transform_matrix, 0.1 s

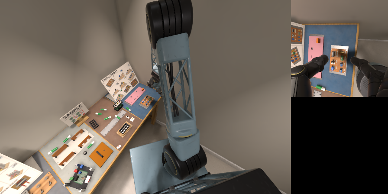R 691 -83 196, 36 -5 -93, -71 -67 -24, 60, tips 0 -42 176, 30 124 157, 0 40 178, -30 125 157. Base. Camera 15 184 924, 62 -17 -77, -26 -97 0
matrix: 0.609 -0.707 0.359 0.691 -0.744 -0.667 -0.050 -0.083 0.274 -0.237 -0.932 0.196; gripper: 0.060; thumb: 0.000 -0.042 0.176; index: 0.030 0.124 0.157; middle: 0.000 0.040 0.178; ring: -0.030 0.125 0.157
base: 0.000 0.000 0.000

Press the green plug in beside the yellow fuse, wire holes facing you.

done
